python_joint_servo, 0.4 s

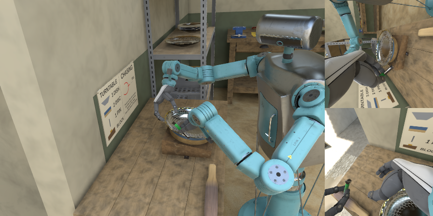R joints 83 21 -53 81 75 -82 77, 582 -11 269, -35 68 -65, 86 -4 -51, 56, tips 15 11 124, 24 82 126, 7 82 125. L joints 61 39 -37 110 89 -70 -82, 529 96 253, 63 -34 -70, 48 88 0, 6, tips 14 -33 123, 24 -54 125, 5 -55 124. Torso joints 244. Base. Camera 590 1011 811, 2 -90 -44, -100 1 -6
right.servo_j([1.442, 0.359, -0.922, 1.410, 1.312, -1.439, 1.346])
right.gripper.move(0.056)
right.move_thumb(0.015, 0.011, 0.124)
right.move_index(0.024, 0.082, 0.126)
right.move_middle(0.007, 0.082, 0.125)
left.servo_j([1.069, 0.688, -0.646, 1.917, 1.559, -1.214, -1.436])
left.gripper.move(0.006)
left.move_thumb(0.014, -0.033, 0.123)
left.move_index(0.024, -0.054, 0.125)
left.move_middle(0.005, -0.055, 0.124)
torso.move(0.244)
base.move(0.000, 0.000, 0.000)

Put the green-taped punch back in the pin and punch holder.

right.servo_j([1.444, 0.359, -0.922, 1.406, 1.309, -1.439, 1.344])
right.move_middle(0.006, 0.082, 0.125)
left.servo_j([1.144, 0.617, -0.813, 1.996, 1.239, -1.244, -1.405])
left.gripper.move(0.000)
left.move_thumb(0.016, -0.055, 0.115)
left.move_index(0.021, -0.042, 0.120)
left.move_middle(0.005, -0.044, 0.119)
